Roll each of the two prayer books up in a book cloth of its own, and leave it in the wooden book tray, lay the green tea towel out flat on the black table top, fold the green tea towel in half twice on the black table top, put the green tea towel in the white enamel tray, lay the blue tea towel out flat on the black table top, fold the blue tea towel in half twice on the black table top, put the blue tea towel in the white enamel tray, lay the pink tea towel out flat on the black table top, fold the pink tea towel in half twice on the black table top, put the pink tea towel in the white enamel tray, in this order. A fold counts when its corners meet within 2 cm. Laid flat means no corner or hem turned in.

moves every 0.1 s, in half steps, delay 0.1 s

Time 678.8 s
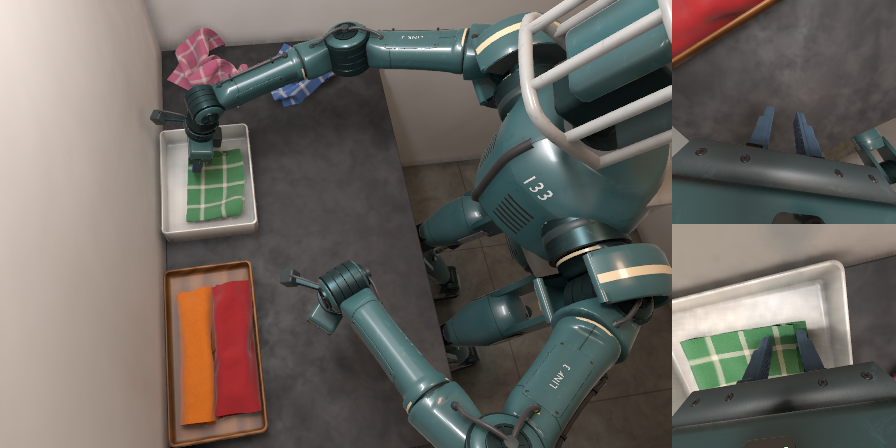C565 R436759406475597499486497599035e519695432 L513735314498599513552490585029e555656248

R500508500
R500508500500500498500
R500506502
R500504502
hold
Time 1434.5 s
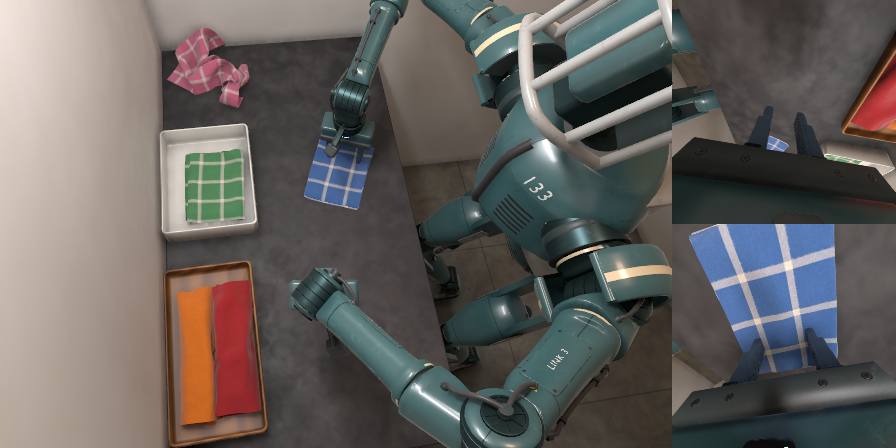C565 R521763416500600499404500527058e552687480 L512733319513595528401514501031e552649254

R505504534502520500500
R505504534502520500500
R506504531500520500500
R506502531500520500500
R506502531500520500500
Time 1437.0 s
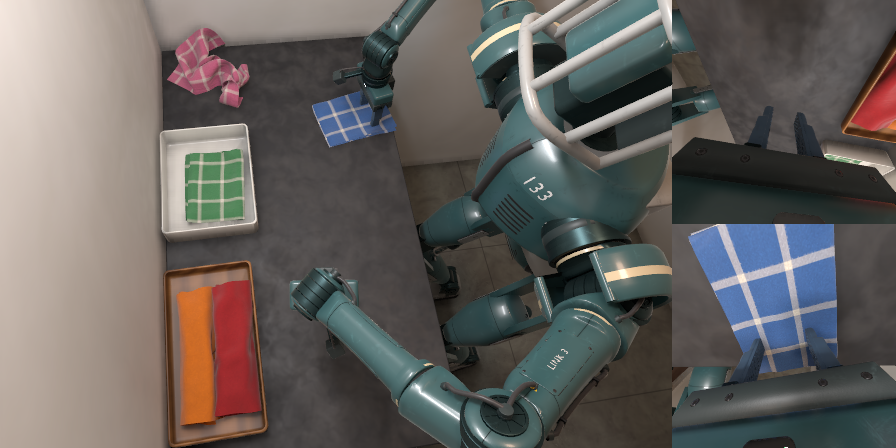C565 R537763447499600500469500595058e586673492 L512733319513595528401514501031e552649254

R520502511502518498500
R518504512502516498500
R515504510500514500500
R515502508500512500500
R511504507500510500500
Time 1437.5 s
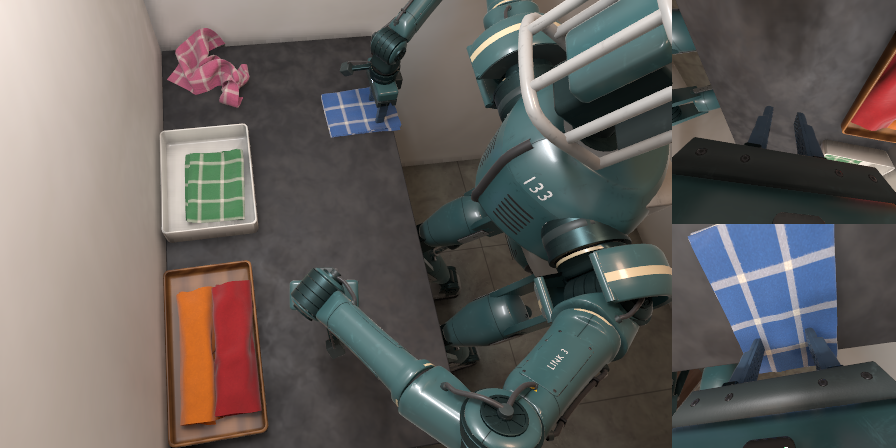C565 R542763450500600500482500598058e591671492 L512733319513595528401514501031e552649254

R507504505
hold
hold
hold
R504502501
R506502501
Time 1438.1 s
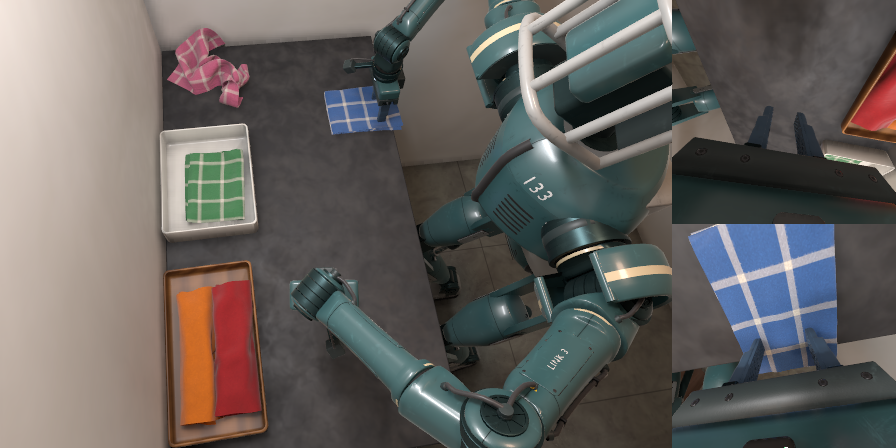C565 R543763450500600500485500599058e592670492 L512733319513595528401514501031e552649254

R506504501
R506504501
R506502501
hold
R502504500
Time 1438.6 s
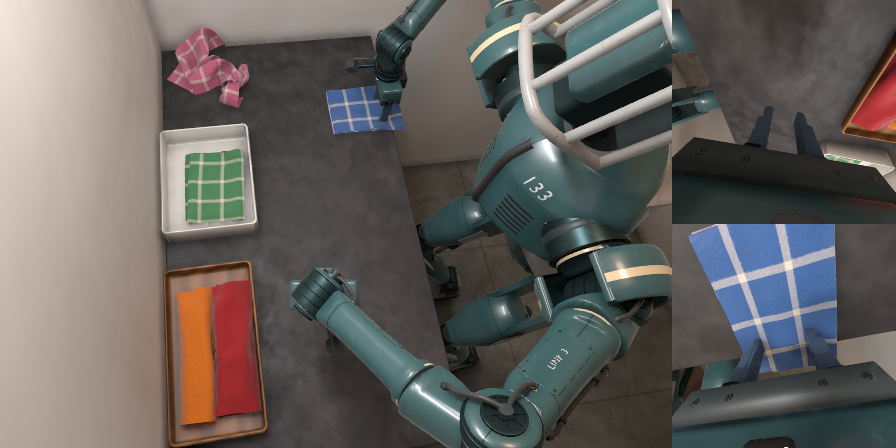C565 R544764451499600500485500599058e593669492 L512733319513595528401514501031e552649254

hold
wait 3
Re486490498
hold
Re484484498
R500504500500502500500e484484498
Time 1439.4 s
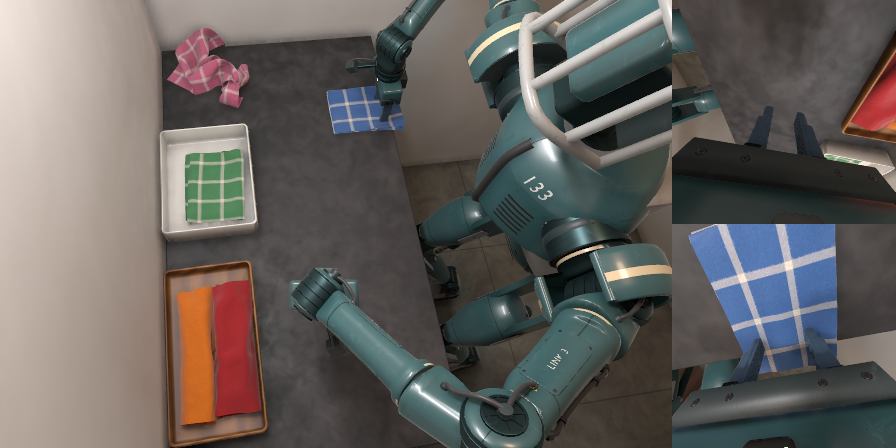C565 R544763451500600500485500599058e591667492 L512733319513595528401514501031e552649254

Re484484498
Re484484498
Re481486496
R502504500e483484496
Re483484496
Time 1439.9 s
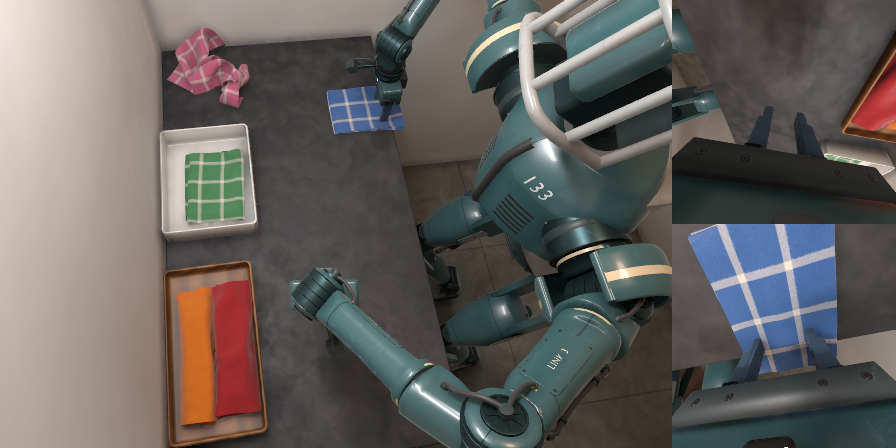C565 R544763451500600500485500599058e587662491 L512733319513595528401514501031e552649254

Re483484496
Re479484495
R500502502e481482495
R500496502498498500500e493484495
R500490502496496501500e503482495
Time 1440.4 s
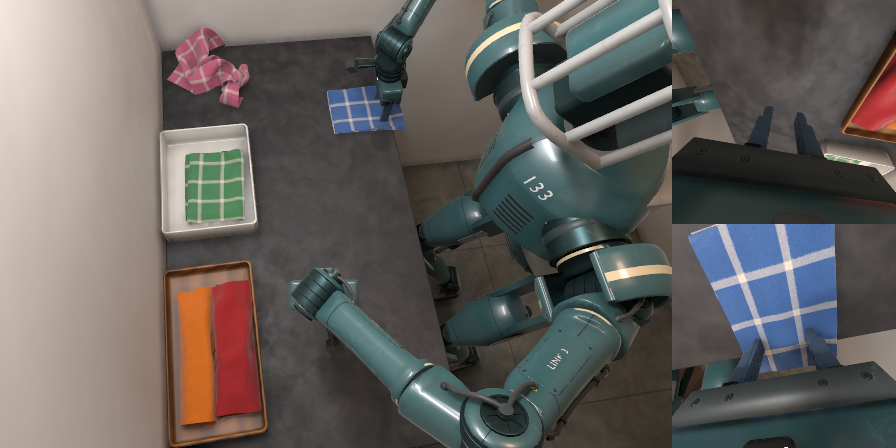C565 R544763451500600500484500599058e583657489 L512733319513595528401514501031e552649254

R500482500496494503500e505474493
R500476500496492503500e509468493
R500476502494490503500
R498480502494488503500
R500486502495488505500
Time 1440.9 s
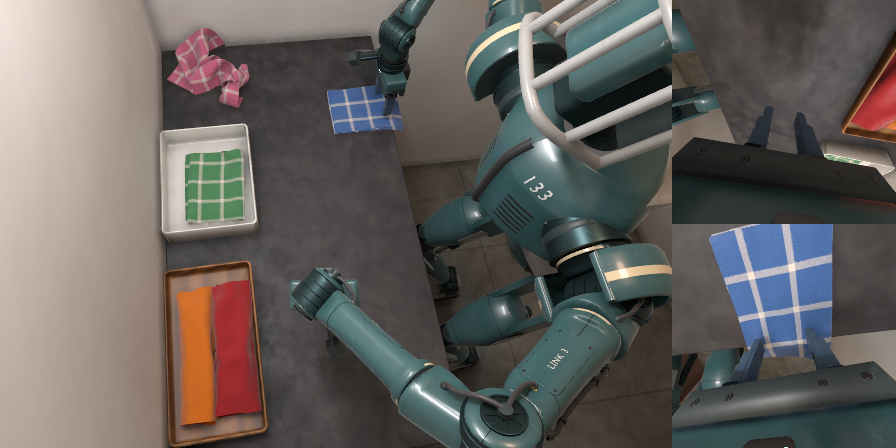C565 R544758451498600495476504597058e586650487 L512733319513595528401514501031e552649254

R501490504495486505500
R503492504495482505500
R505494503495480507500
R505494503495478511500
R505494503495476511500
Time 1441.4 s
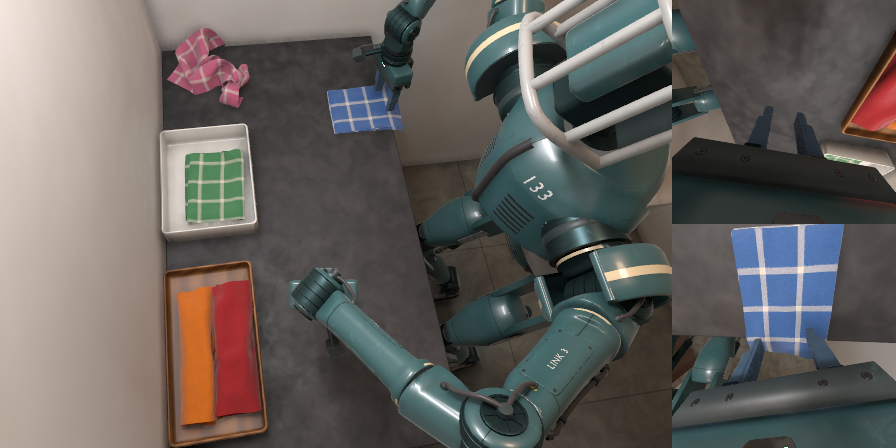C565 R545755452493599490459507591058e588644485 L512733319513595528401514501031e552649254

R507494505495474511500
R507494505494472513500
R507494505496472515500
R507496505498472516500
R506496503498470516500
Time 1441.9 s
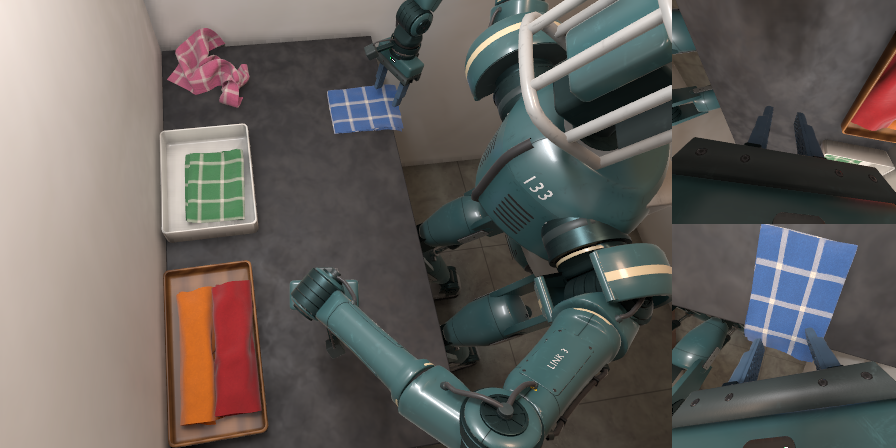C565 R547754453483597482434502575058e591638483 L512733319513595528401514501031e552649254

R506496503498470516500
R508498503500470516500
R509498505500470518500
R508498503502472518500
R506498503502474518500
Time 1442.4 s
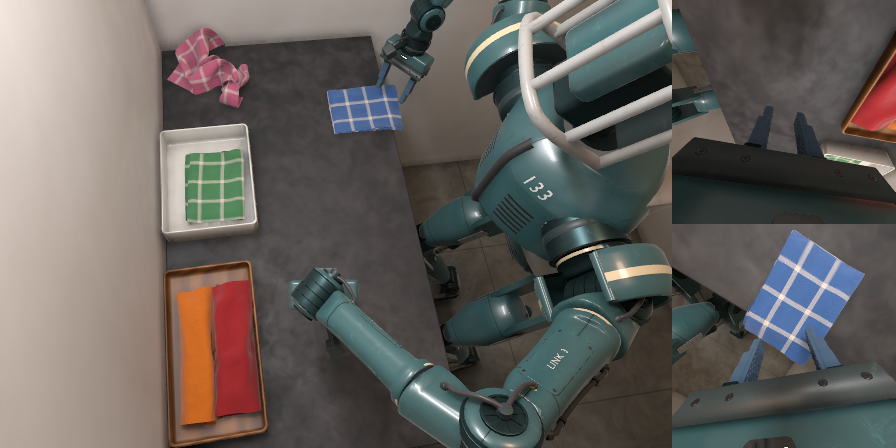C565 R549753454474594477418491557058e596636481 L512733319513595528401514501031e552649254

R508498501504474516500
R508500501506476517500
R508500501506476517500
R506502501506478515500
R506502499508478515500
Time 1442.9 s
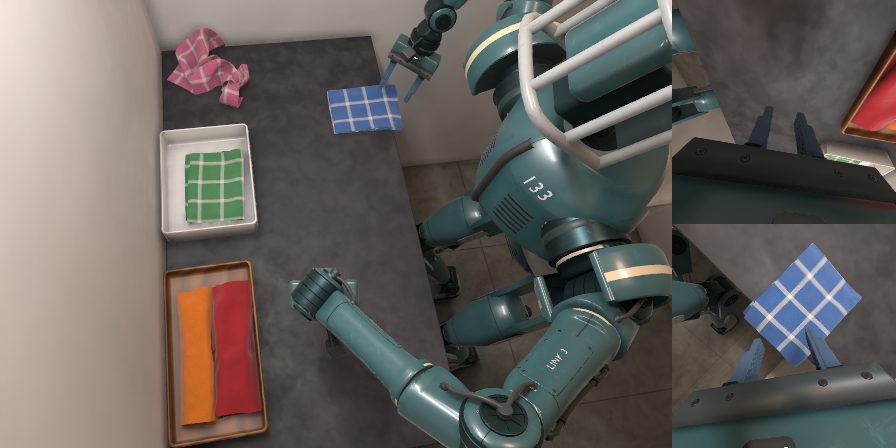C565 R551753455464590475410474535058e606639482 L512733319513595528401514501031e552649254

R506504499512476514500e482488498
R508504499512478514500e439472494
R508506499512480514500e427474496
R506508499514480516500e443490500
R506508499514480516500e462502503
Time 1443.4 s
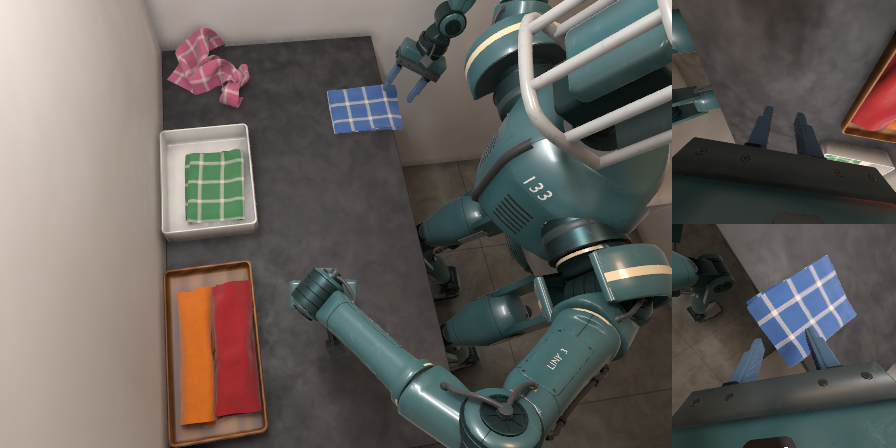C565 R553755454457587477410459514058e594635481 L512733319513595528401514501031e552649254

R508508499514480514500
R508508499514482514500
R506508499514486514500
R508508499512488514500
R506508499508492513500e483520510
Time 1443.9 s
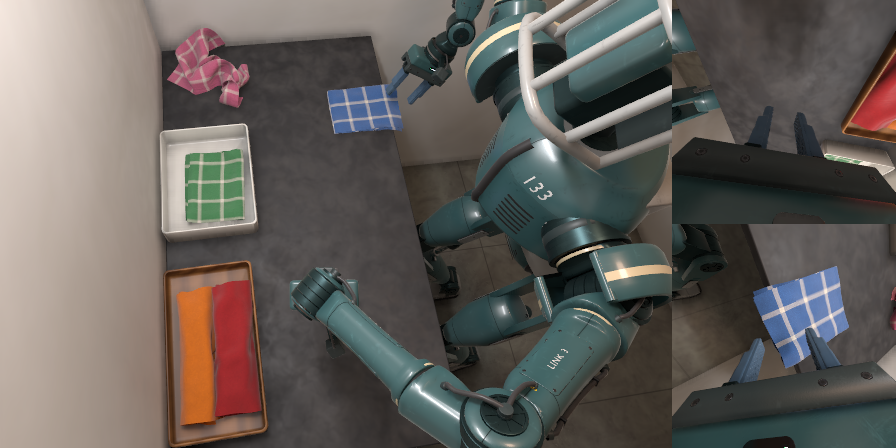C565 R555757454447583481416445494058e589639483 L512733319513595528401514501031e552649254

R506506499506496513500
R506506499504498514500
R508506499502500514500
R506506499500502516500
R506508497500502516500
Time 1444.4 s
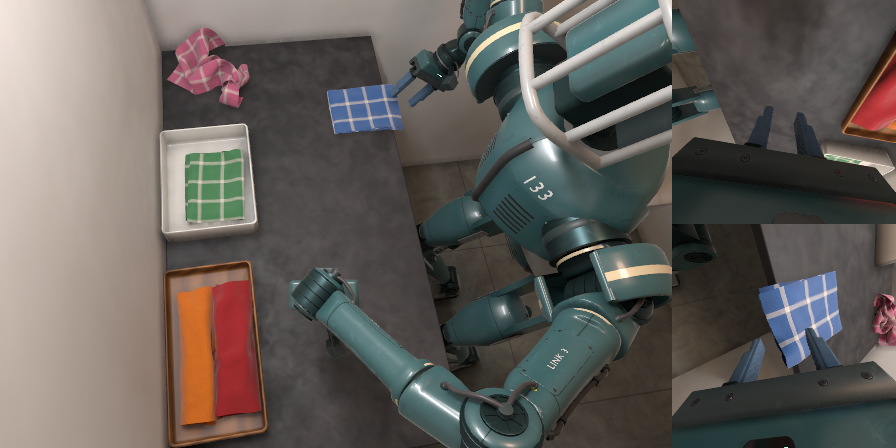C565 R556759454438576483424436492058e587645486 L512733319513595528401514501031e552649254

R506508499500502518500
R508506499500502518500
R508506499499502520500
R506506499499502520500
R506506499499502520500
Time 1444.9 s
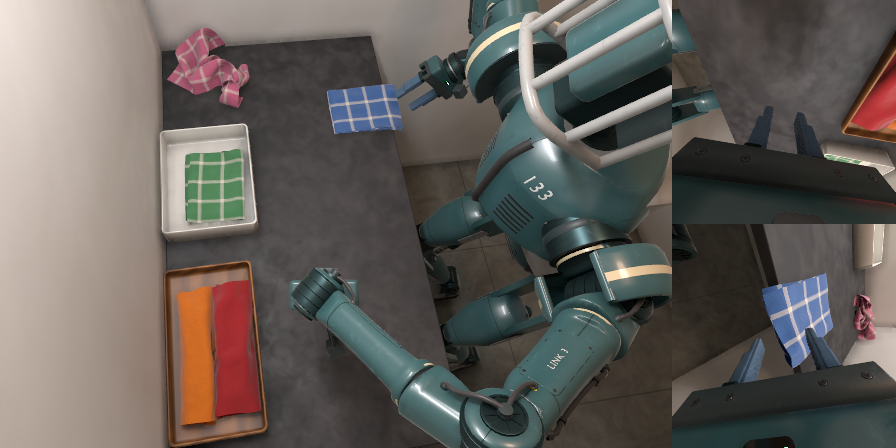C565 R558761453423562484438422494058e585657490 L512733319513595528401514501031e552649254

R506506497501502522500
R506508497501502522500
R506508499499502522500
R506506499499502520500
R504506499499502520500
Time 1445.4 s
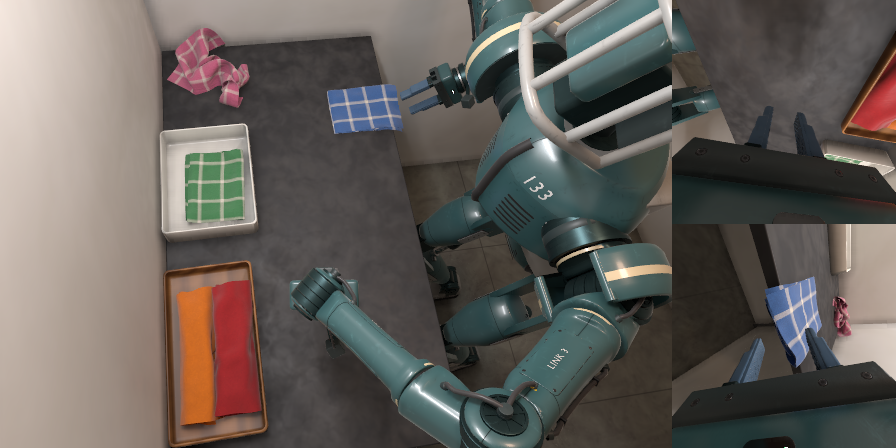C565 R559762453413547485453412495058e583673492 L512733319513595528401514501031e552649254

R504506501499502520500
R506506501498502518500
R504504499500502516500
R504504497500500516500
R504504499500500514500
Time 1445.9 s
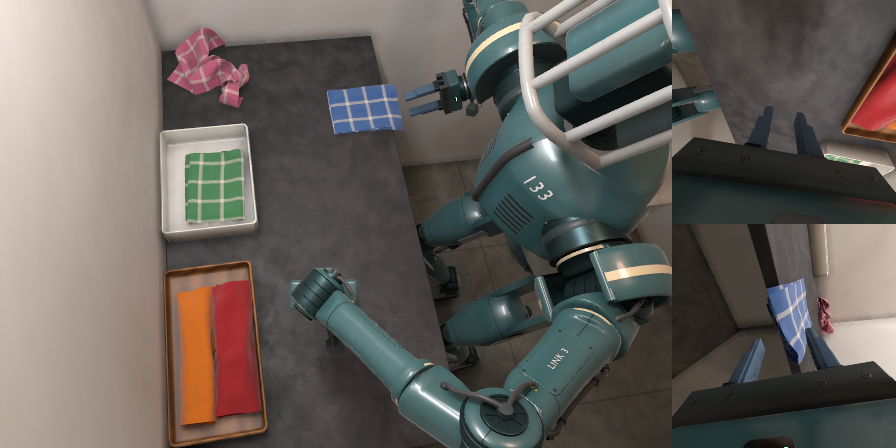C565 R561764453406530485471404496058e581685491 L512733319513595528401514501031e552649254

R504504499500502512500
R502504500499502510500
R502502500499500508500
hold
R500500500500500502500
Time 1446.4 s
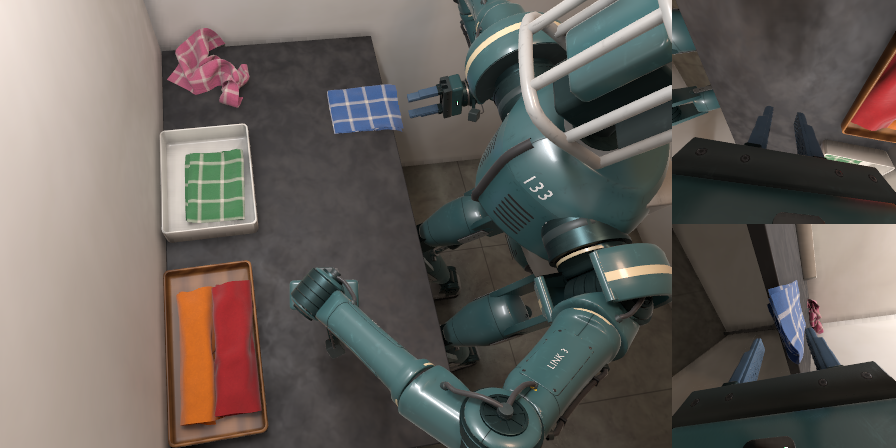C565 R561764453404523486478403497058e581691490 L512733319513595528401514501031e552649254

hold
hold
R496502499
R492504499500500502500
R488504498499500504500
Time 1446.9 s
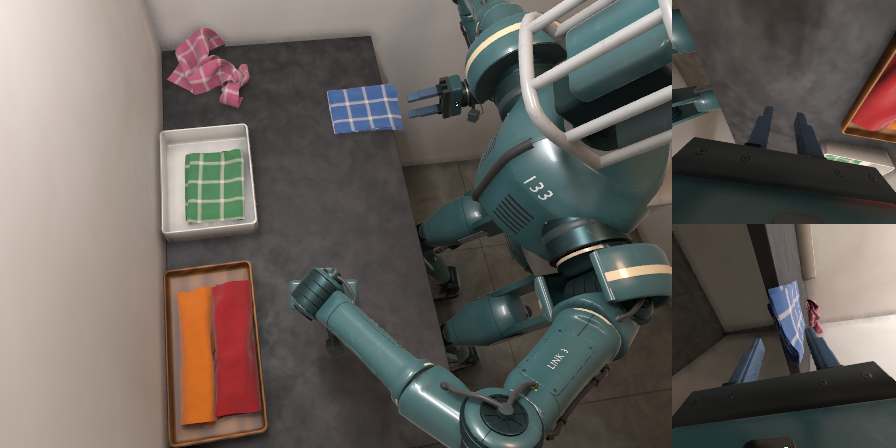C565 R560765453403522486478402497058e581692489 L512733319513595528401514501031e552649254

R484504498499500506500
R484504498499500506500
R484504498
R483502496501500504500
R483500496
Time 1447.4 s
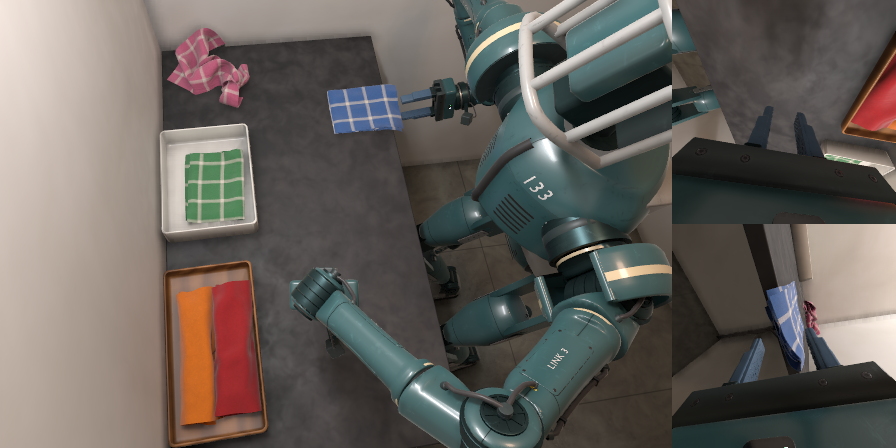C565 R556766452403517486483401498058e580694489 L512733319513595528401514501031e552649254

R481500497500500502500
R480500499498500502500
R482500498499500504500
R484500498500500502497
R488500498
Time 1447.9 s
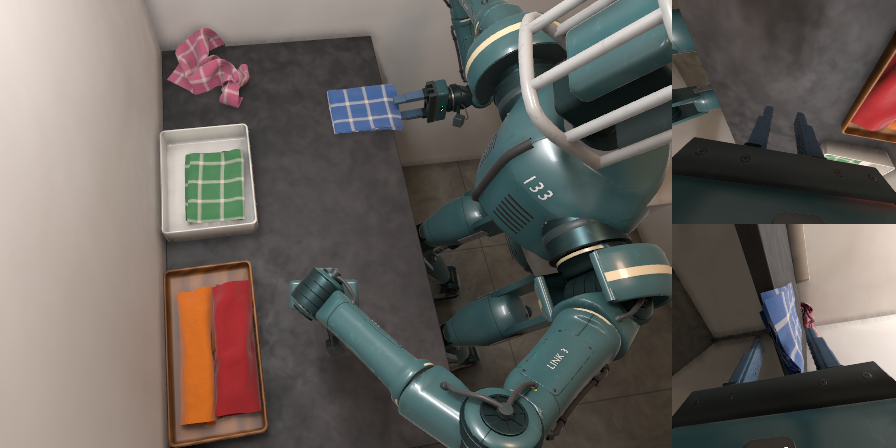C565 R551766451402515486485401498055e579694489 L512733319513595528401514501031e552649254

R492500499500500502500
R496498501
R498494500500500500492
R500490500
R500490500500500500495
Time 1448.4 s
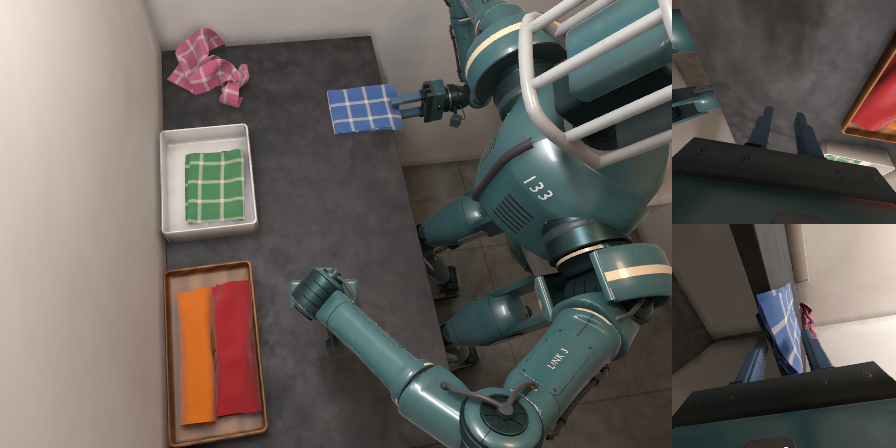C565 R550764451402514486486401498047e579693489 L512733319513595528401514501031e552649254

R500490500
R500490500500500500494
R500492500
R500494500500500500495
R502496500
